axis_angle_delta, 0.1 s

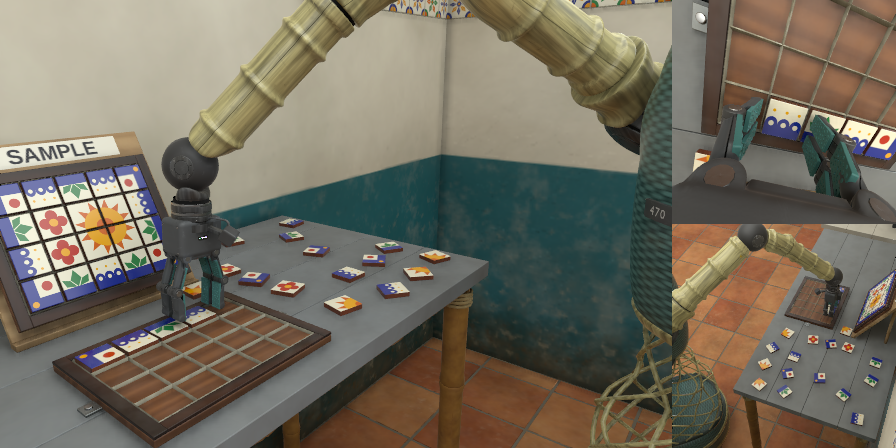R 893 -144 43, 6 6 -100, 70 71 8, 64. Base. Camera 722 671 410, -8 -96 -28, -100 9 -1

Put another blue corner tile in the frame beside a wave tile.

position: -0.6 -0.9 1.4; rotation: 0.01 0.03 1.00 0.3
base: 0.0 0.0 0.0
